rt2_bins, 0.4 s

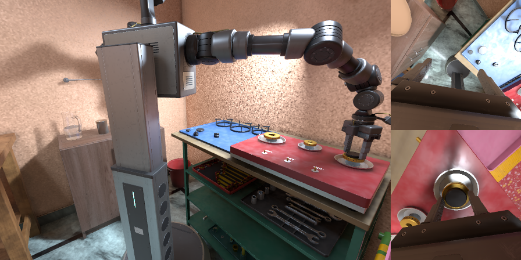R 156 -832 123, 0 0 -100, -90 -43 0, 57. L 584 186 392, 0 0 -100, 0 -100 0, 110. Base. Camera -677 -492 436, 89 36 -30, 37 -93 -2

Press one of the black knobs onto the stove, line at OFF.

0 130 129 136 128 128 128 110 128 128 128 128 128 128 0 128 128 128
